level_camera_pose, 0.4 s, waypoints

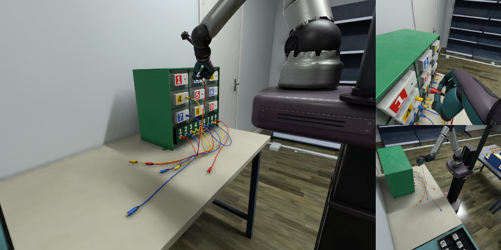R 44 61 885, -36 86 36, 66 -4 75, 1, tips 19 34 106, 18 56 108, 6 45 62, -10 43 56, -22 42 51. Base. Camera 418, -1 31 95, 100 3 0
R511515471464586536566496575001t500500500i500500500m500500500r500500500l500500500 B500500500

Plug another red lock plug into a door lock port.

R504516478464586537567496574000t501508496i501493496l501500500
